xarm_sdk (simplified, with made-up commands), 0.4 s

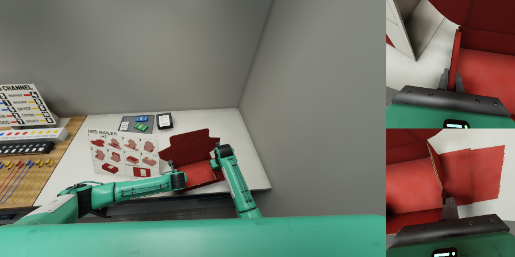R 476 -161 58, -1 0 -100, 26 -96 0, 0. L 448 95 23, 40 15 -90, 23 -97 -6, 12. Base. Head -2 49. Camera 130 -3 852, 65 -2 -76, -3 -100 0
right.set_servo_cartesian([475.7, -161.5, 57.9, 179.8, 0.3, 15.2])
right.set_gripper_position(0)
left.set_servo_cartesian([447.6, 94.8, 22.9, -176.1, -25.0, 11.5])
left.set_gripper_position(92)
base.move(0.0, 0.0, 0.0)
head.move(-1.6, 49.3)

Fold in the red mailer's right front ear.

right.set_servo_cartesian([456.4, -120.3, 56.9, 179.8, 0.3, 15.2])
left.set_servo_cartesian([446.6, 99.3, 10.9, -174.4, -26.9, 10.5])
left.set_gripper_position(66)
base.move(0.0, -0.1, 0.0)
head.move(-1.4, 49.3)
